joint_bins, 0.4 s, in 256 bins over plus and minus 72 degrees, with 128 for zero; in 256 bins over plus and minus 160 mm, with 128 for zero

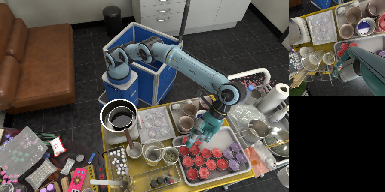R joints -72 47 -6 42 -29 94 -111, 659 708 1052, 91 -8 -41, -41 -8 -91, 0, tips 18 47 148, 22 61 150, 7 53 75, -12 49 67, -26 49 61. Camera 979 689 1784, -48 -29 -83, -53 85 0

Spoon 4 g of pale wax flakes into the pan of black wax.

124 121 130 134 125 109 152 0 128 128 128 128 128 128 128 128 128 128 129 127 128 129 128
